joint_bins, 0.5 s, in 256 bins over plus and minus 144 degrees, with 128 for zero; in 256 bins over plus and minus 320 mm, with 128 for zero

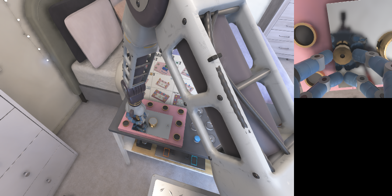R joints -47 47 113 0 20 142, 590 366 53, 0 0 -100, -8 -100 0, 26, tips 18 -21 147, 18 21 147, -18 8 142, -18 -8 143. Torso joints 485. Base. Camera 247 211 672, 62 18 -76, 28 -96 0

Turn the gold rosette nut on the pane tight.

130 128 129 128 127 70 61 128 127 128 128 129 128 128 132 129 128 123 129 128 128 128 128
